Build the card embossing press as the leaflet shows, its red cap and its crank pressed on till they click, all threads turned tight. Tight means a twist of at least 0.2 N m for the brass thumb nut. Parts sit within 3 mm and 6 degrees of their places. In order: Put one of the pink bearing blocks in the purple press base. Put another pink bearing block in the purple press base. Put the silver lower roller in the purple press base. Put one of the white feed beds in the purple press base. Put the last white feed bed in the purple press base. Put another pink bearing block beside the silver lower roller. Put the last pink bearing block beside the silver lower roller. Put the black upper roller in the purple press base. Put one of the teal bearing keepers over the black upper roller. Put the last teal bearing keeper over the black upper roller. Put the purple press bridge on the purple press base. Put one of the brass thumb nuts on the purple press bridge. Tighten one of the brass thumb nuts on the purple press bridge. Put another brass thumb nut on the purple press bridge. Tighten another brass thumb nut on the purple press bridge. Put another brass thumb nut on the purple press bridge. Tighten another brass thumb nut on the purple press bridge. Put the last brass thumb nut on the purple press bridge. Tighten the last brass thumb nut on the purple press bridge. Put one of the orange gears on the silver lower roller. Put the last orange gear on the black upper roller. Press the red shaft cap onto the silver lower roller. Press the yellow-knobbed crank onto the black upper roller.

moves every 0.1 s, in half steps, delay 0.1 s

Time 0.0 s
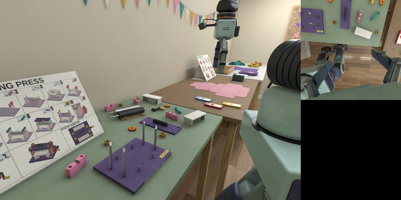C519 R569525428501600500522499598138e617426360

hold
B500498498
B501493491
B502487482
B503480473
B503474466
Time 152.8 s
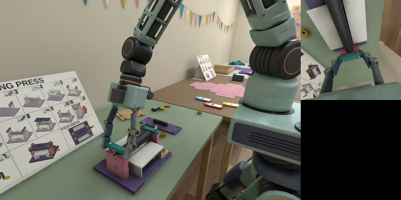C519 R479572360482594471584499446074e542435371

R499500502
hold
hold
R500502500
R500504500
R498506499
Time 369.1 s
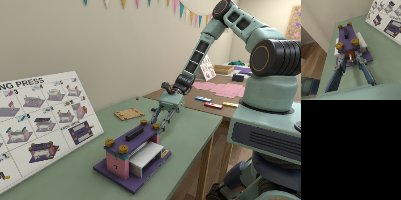C519 R507580401453550427416500554031e581468463

hold
hold
hold
hold
hold
hold
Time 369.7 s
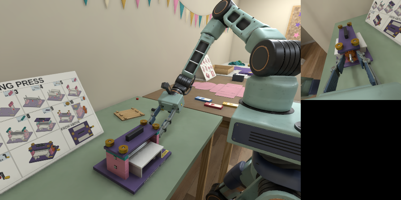C519 R507580401453550427416500554046e581468463

R509498513
R518496531500500500490
R523492555506498495492
R523490576511494491500
R506490590521490487500
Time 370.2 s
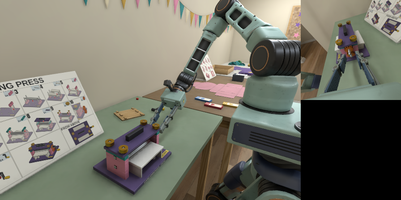C519 R511579409455553428415500553038e583465462

R488492595528488483500
R476492593532488483500
R474492592532488483500
R473494596534486485500
R473496594534486485500
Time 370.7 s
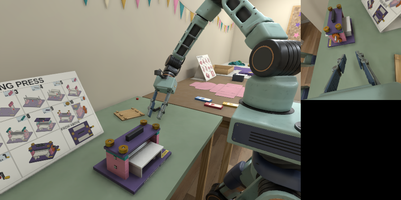C519 R507576435472576441410500544038e572452450

R474496592534488485500
R474496592533488487500
R471498596535488488500
R473500596537488488500e448504472
R474500592537488488500
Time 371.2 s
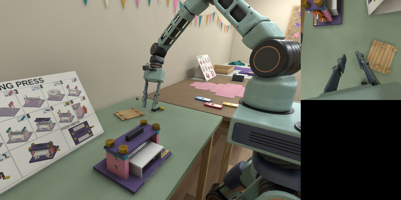C519 R500576461488593465405500533038e559450443

R473500594536488490500
R472500598536488490500
R473502596536488492500
R473502594538488493500
R475504597538488493500
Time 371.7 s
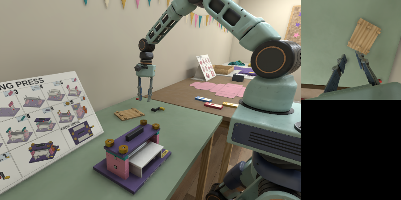C519 R493575487499600496402500522038e547454439

R472504598539488495500
R475506597537488495500
R474506599539488495500
R475508597539488497500
R475508595538486499500
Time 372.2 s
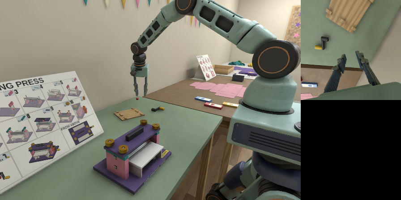C519 R486576516504594534400500509038e534465436

R475510595538486499500
R476514593538488499500
R478516587535488500500
R481518568529490501500
R488516545518494501500
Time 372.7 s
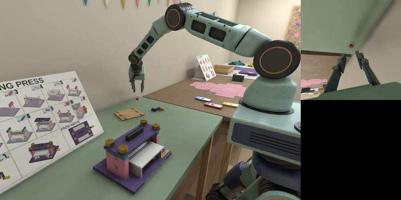C519 R480578537500581559400500499038e528476436

R495512522510496501500
hold
hold
hold
hold
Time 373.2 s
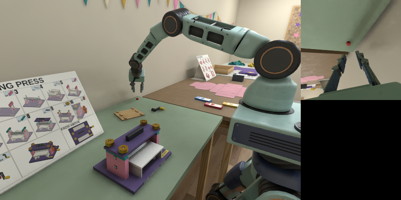C519 R479580541498577564400500496038e525481435

hold
hold
R502502501
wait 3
R500514500
R500530500
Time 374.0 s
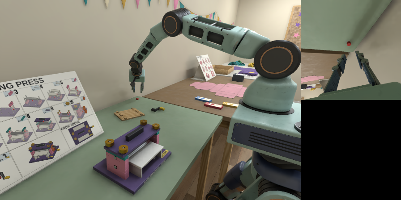C519 R479580542498577564400500496038e525481435

R500544500
R500550500
R500542500
R498528499500500500462
R499514498
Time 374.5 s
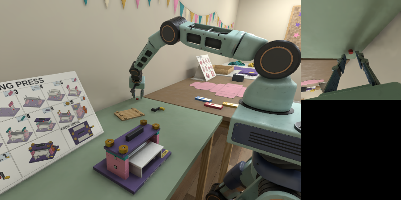C519 R479591542498577564400500497038e523488436

R501506498
R500502500
hold
hold
hold
